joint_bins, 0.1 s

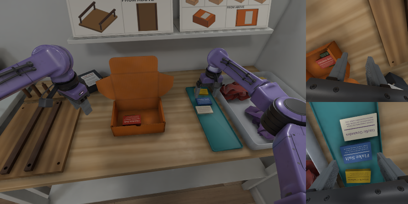R joints 90 35 88 47 -55 -107 48, 658 -354 876, 0 0 -100, 4 100 0, 89. L joints 108 49 84 99 -44 -113 51, 526 208 990, 9 0 -100, 59 81 5, 43. Torso joints 680. Base. Head -7 46. Camera 130 -10 1397, 69 -8 -72, -12 -99 0

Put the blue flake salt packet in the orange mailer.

126 128 126 128 127 133 126 241 128 128 128 128 128 128 128 116 128 128 128 128 128 128
